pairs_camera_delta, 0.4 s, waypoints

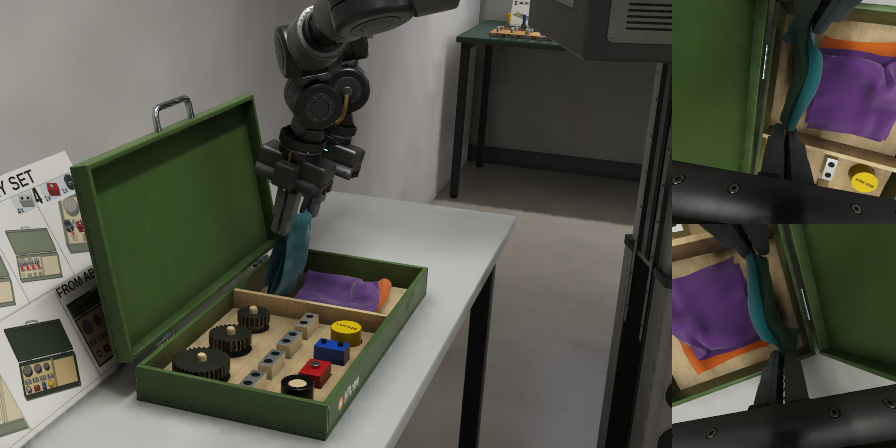R -43 -26 1609, -29 92 27, -89 -36 28, 4. L -84 2 1508, -24 88 41, 89 37 -27, 3. Base. Camera 632, 4 -95 -32

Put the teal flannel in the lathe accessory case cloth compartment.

R: position x=+11 y=+2 z=-4 rotation rx=+0.0 ry=+0.0 rz=-0.1 grip=+2 | L: position x=+11 y=+2 z=-4 grip=+1 | base forward=+0 left=+0 turn_left=+0.0
